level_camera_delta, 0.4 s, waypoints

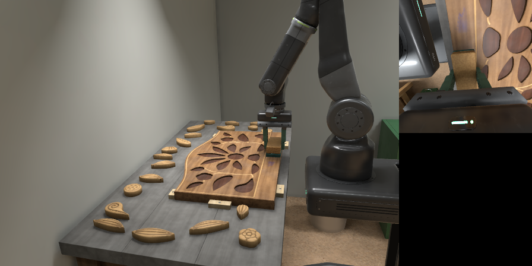R 234 407 1028, 0 100 0, -96 0 29, 46. Base. Camera 1259, -2 32 95, 100 7 0

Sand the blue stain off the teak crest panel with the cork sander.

R482506439500500500490 B500499500
